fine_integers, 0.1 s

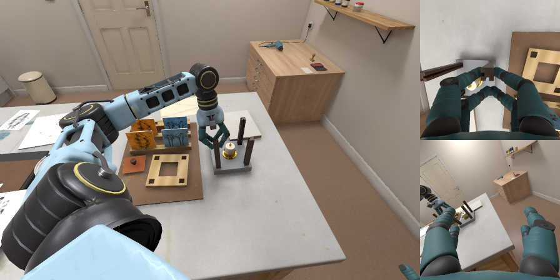R 425 -168 246, 72 68 -16, 57 -70 -43, 112, tips 19 -66 131, 19 66 131, -19 66 131, -19 -66 131. L 446 370 160, -1 -22 -98, -79 60 -13, 11, tips 19 11 130, 19 -17 131, -19 -4 128, -19 6 128. Base. Head 45 45. Camera 111 58 622, 50 50 -70, 70 -71 0
42493,-16814,24580,-19321,-3004,-13709,11170,1857,-6584,13116,1857,6569,13122,-1857,6569,13122,-1857,-6569,13122,44619,36989,16027,13217,-27189,2933,1120,1872,1076,13013,1857,-1663,13067,-1857,-366,12800,-1857,647,12804,0,0,0,7802,7789

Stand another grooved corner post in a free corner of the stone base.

42462,-16801,24592,-19302,-3006,-13718,11170,1857,-6583,13117,1857,6567,13123,-1857,6567,13123,-1857,-6567,13123,45391,37068,15876,13106,-26780,2556,0,1872,-734,12108,1857,1527,11270,-1857,1835,11397,-1857,-1558,11493,-2,20,-4,7792,7787
